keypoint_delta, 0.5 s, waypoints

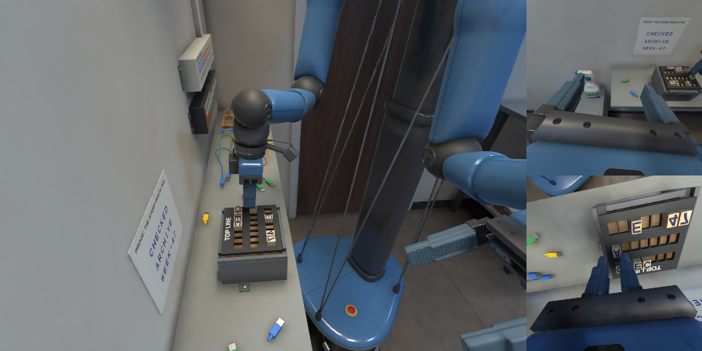R -48 420 480, -8 100 -5, 8 -5 -100, 22. L 173 260 145, -91 42 -6, 1 16 99, 94. Base. Camera 552, -2 59 80, 100 3 0

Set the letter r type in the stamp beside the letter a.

R464509689484499501528500497 L500500500 B500500500
